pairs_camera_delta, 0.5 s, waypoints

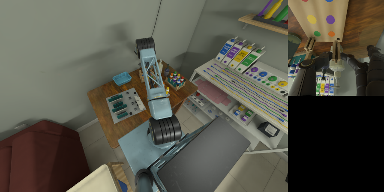R 90 -381 1259, 52 37 77, -21 -82 53, 17, tips 0 -20 175, 30 99 175, 0 20 177, -30 102 174. Camera 948, 0 -57 -82

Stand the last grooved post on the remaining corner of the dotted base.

position x=+17 y=+6 z=+34 rotation rx=+1.6 ry=+1.6 rz=-8.0 grip=-15 thumb thumb_x=+0 thumb_y=+23 thumb_z=-11 index index_x=+0 index_y=+0 index_z=+0 middle middle_x=+0 middle_y=-36 middle_z=-19 ring ring_x=+0 ring_y=+5 ring_z=-4
